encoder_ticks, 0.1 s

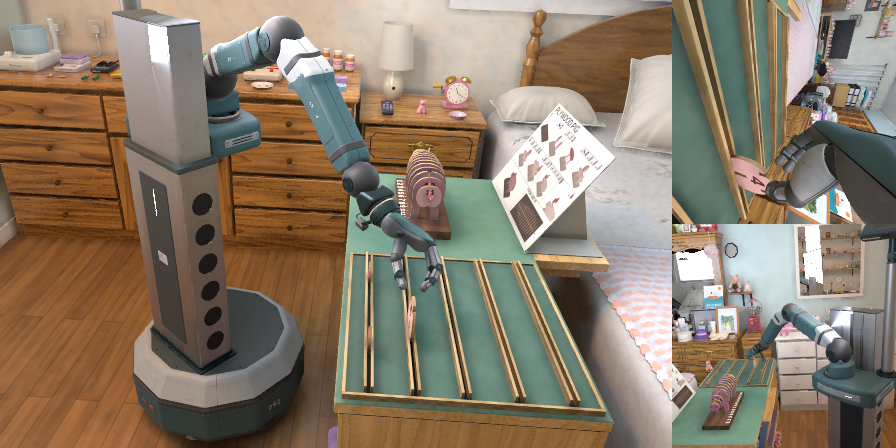R joints 96 58 78 -16 -64, -47 -759 104, -60 -49 -63, 64 -77 -1, 24, tips 15 28 125, 21 66 125, 4 67 126. Torso joints 591. Base. Camera -787 -1220 706, 65 59 -49, 68 -73 3
3143,2713,2939,1862,1316,24,15,28,125,21,66,125,4,67,126,591,0,0,2048

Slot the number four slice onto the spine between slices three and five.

3144,2745,2926,1843,1319,12,15,33,125,21,61,125,4,61,126,591,0,0,2048
